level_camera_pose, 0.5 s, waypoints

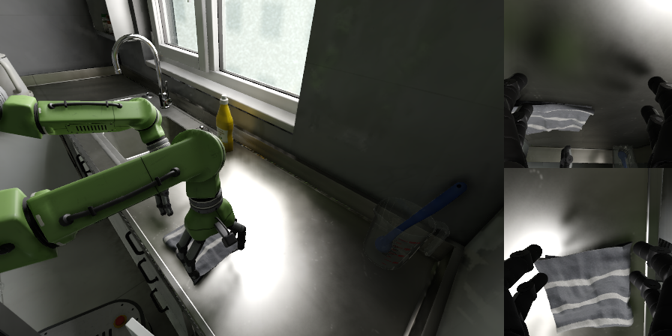R -58 457 308, 6 100 -2, -80 4 -60, 96, tips 18 -56 147, 18 56 147, -18 56 147, -18 -56 147. L -172 483 511, 41 87 -28, 56 -1 83, 126, tips 18 72 147, 18 -72 146, -18 -72 146, -18 72 146. Camera 513, 3 59 81, 100 -5 0
R485614327506600498420504440096t500500500i500500500m500500500r500500500 L457621378541587472556499583126t500500500i500500500m500500500r500500500

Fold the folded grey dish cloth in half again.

R488616326503600494419500441097
